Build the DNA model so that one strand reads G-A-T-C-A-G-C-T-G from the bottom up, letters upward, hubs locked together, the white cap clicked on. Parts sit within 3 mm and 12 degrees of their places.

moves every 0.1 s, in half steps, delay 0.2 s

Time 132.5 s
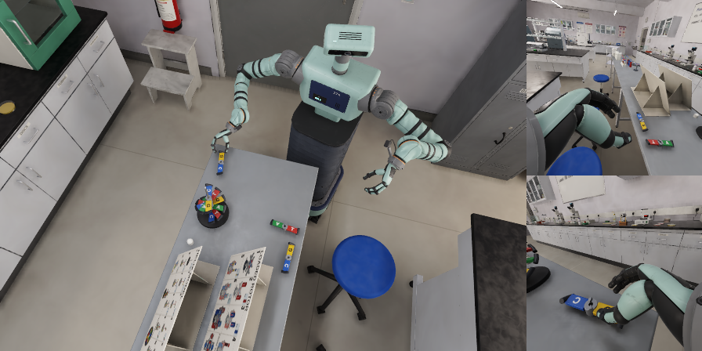C561 R451845478499567425400500502039t513514604i520565606m506565605e481813585 L604774397423564499499500600037t513486605i520436605m505435605e694789446

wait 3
R500496500
hold
R502498499
hold
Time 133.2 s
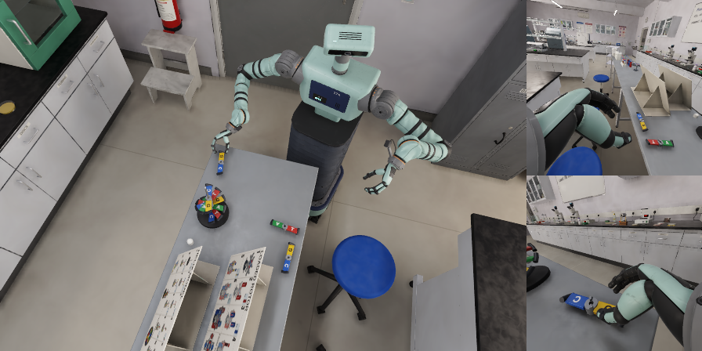C561 R451845478498567425400500502039t513514604i520565606m506565605e481814584 L604774397423564499499500600037t513486605i520436605m505435605e694789446

hold
R502506491
R503516481
R503522472e501520471
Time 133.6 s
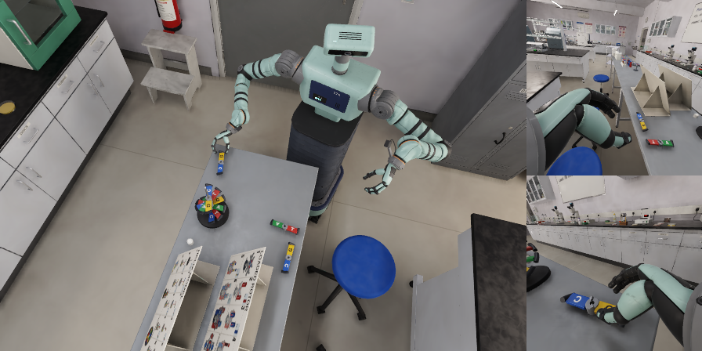C561 R451845478498567425400500502039t513514604i520565606m506565605e481814584 L604774397423564499499500600037t513486605i520436605m505435605e694789446

R502526468t500503500i500496500m500497500e499522465
R501526471t500506500i500494500m500495500e504522468
R500520475i500494500m500495500e504516474
R500512485t500505500i500493500m500494500
